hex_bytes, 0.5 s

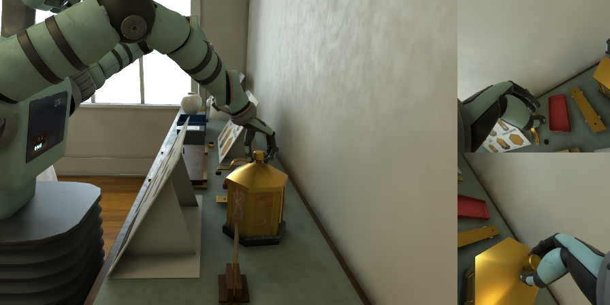R 85 264 818, 0 100 0, 95 0 30, 26, tips 12 18 104, 18 59 106, 3 54 105. L -18 134 1026, 0 100 0, -92 0 -39, 16, tips 12 -26 105, 18 -53 105, 4 -54 105. Base. Camera 469, 1 29 96, 100 -3 0

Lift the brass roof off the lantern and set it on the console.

7FF7FA7FC800800800CA880985B7F48007A37EC8007C97F47FC8037FB800800800CE5800800800800800800800800800800800800
